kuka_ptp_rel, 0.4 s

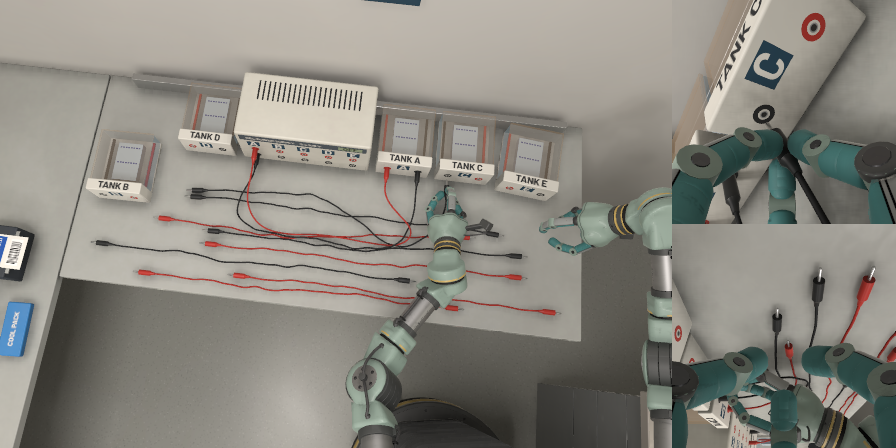R joints 74 21 -31 45 111 -124 -82, 678 -207 129, 9 49 -86, -77 59 25, 25, tips 0 -20 147, 19 11 147, -18 10 146. L joints 60 4 -64 54 14 -46 129, 799 -4 45, 89 -18 -41, -37 -81 -46, 8, tips 0 12 146, 9 -5 146, -11 -8 147. Torso joints 310. Base. Camera 432 284 1242, 25 -1 -97, -5 -100 0

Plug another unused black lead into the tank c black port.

R: PTP_REL {A1 -0.01, A2 0.03, A3 0.00, A4 0.07, A5 0.04, A6 -0.03, A7 0.05}
R: GRIP(25.3)
L: PTP_REL {A1 2.05, A2 -0.40, A3 -2.50, A4 -4.07, A5 3.10, A6 4.96, A7 -3.34}
L: GRIP(0.0)
